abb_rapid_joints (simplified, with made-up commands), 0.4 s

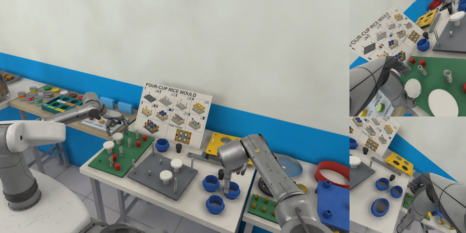R joints 78 88 -69 110 -103 62 -133, 591 -329 190, 0 0 -100, 100 0 0, 104, tips 9 -10 133, 25 112 135, 7 113 135, -11 113 131. L joints 45 61 -35 99 70 -65 9, 711 339 86, 0 0 -100, -87 50 0, 70, tips 12 -8 134, 26 -94 136, 7 -94 136, -11 -43 71. Torso joints 664. Base. Camera -129 -496 893, 74 43 -52, 51 -86 3
T_ROB_R: MoveAbsJ [78.0,88.2,-69.3,110.4,-103.1,61.7,-133.4], v10, fine, tool0;
T_ROB_R: g_MoveTo 103.7;
T_ROB_R: Set_thumb [8.8,-10.0,133.1];
T_ROB_R: Set_index [24.9,112.2,134.9];
T_ROB_R: Set_middle [6.5,112.7,135.3];
T_ROB_R: Set_ring [-11.4,113.1,131.3];
T_ROB_L: MoveAbsJ [45.3,61.3,-35.4,99.1,69.9,-64.8,8.9], v10, fine, tool0;
T_ROB_L: g_MoveTo 70.4;
T_ROB_L: Set_thumb [11.6,-7.8,133.9];
T_ROB_L: Set_index [25.7,-94.2,135.7];
T_ROB_L: Set_middle [6.6,-94.5,135.6];
T_ROB_L: Set_ring [-10.9,-43.2,71.3];
Set_torso [664.0];
Set_base [0.0,0.0,0.0];

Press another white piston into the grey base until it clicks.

T_ROB_L: MoveAbsJ [43.9,60.4,-35.9,98.5,68.6,-63.2,8.5], v50, fine, tool0;
T_ROB_L: g_MoveTo 56.8;
T_ROB_L: Set_thumb [13.2,-15.3,133.9];
T_ROB_L: Set_index [25.7,-87.3,135.7];
T_ROB_L: Set_middle [6.6,-85.9,135.7];
T_ROB_L: Set_ring [-10.9,-43.2,71.5];
Set_base [0.0,0.1,0.0];
